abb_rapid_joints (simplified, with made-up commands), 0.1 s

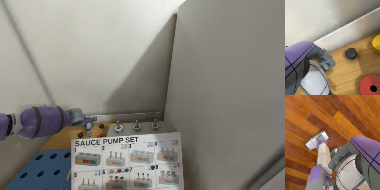R joints -11 29 -46 51 8 21 -152, -28 -214 491, 75 43 -50, -60 12 -79, 30, tips 15 25 124, 21 69 125, 4 69 126, -12 70 122. L joints 112 65 -116 83 51 -44 76, 566 453 853, 0 0 -100, -85 -52 0, 68, tips 14 -5 124, 24 -88 126, 7 -88 125, -10 -40 66. Torso joints 440. Base. Camera 173 18 1354, 88 17 -45, 20 -98 0
T_ROB_R: MoveAbsJ [-10.9,29.3,-45.6,51.4,7.6,21.5,-151.7], v10, fine, tool0;
T_ROB_R: g_MoveTo 29.5;
T_ROB_R: Set_thumb [14.8,24.8,124.3];
T_ROB_R: Set_index [21.0,69.2,125.1];
T_ROB_R: Set_middle [4.0,69.4,125.8];
T_ROB_R: Set_ring [-12.5,70.0,121.7];
T_ROB_L: MoveAbsJ [112.2,64.6,-115.9,83.1,51.1,-43.8,75.5], v10, fine, tool0;
T_ROB_L: g_MoveTo 68.1;
T_ROB_L: Set_thumb [14.5,-5.2,124.2];
T_ROB_L: Set_index [23.8,-88.2,125.5];
T_ROB_L: Set_middle [6.6,-88.3,125.3];
T_ROB_L: Set_ring [-9.8,-39.9,65.9];
Set_torso [440.0];
Set_base [0.0,0.0,0.0];

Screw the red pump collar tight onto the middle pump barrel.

T_ROB_R: g_MoveTo 29.6;
T_ROB_R: Set_thumb [14.6,24.5,124.3];
T_ROB_R: Set_index [21.0,69.1,124.8];
T_ROB_R: Set_ring [-12.5,70.3,121.8];
T_ROB_L: MoveAbsJ [112.8,65.0,-115.7,84.6,51.3,-43.6,73.6], v60, fine, tool0;
T_ROB_L: g_MoveTo 68.2;
T_ROB_L: Set_thumb [14.6,-5.2,124.2];
T_ROB_L: Set_index [23.8,-87.7,125.4];
T_ROB_L: Set_middle [6.6,-88.5,125.3];
T_ROB_L: Set_ring [-9.8,-39.9,66.0];
Set_base [-0.2,0.1,0.0];
